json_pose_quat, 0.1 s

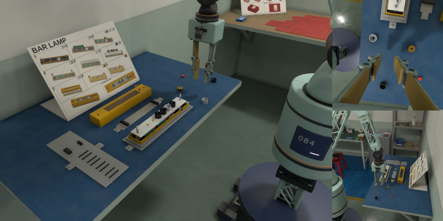R 141 -486 869, 2 0 -100, 0 -100 0, 40. Base. Camera 1061 3 1408, -66 -49 -58, -59 80 0
{"arm": {"position": [0.141, -0.486, 0.869], "rotation": [0.000, 1.000, -0.002, 0.012], "gripper": 0.040}, "base": [0.000, 0.000, 0.000]}

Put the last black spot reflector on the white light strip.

{"arm": {"position": [0.080, -0.485, 0.864], "rotation": [0.000, 1.000, -0.002, -0.002]}}
